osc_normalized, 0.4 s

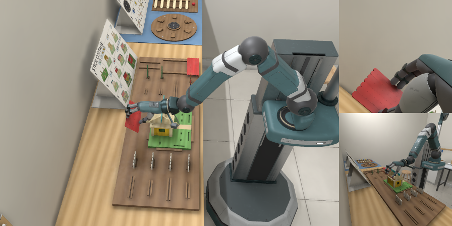R 80 -676 201, 0 -64 -77, 1 -77 64, 52, tips 15 12 125, 21 78 126, 4 80 126. Base. Camera 938 -490 1258, -65 -3 -76, -5 100 1

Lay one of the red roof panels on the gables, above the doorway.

[0.001, -0.003, 0.000, -0.001, 0.003, 0.004, 0.23, 0.000, 0.000, 0.000, 0.000, 0.000, 0.000, 0.000, 0.000, 0.000, -0.380, 0.000, -0.003]
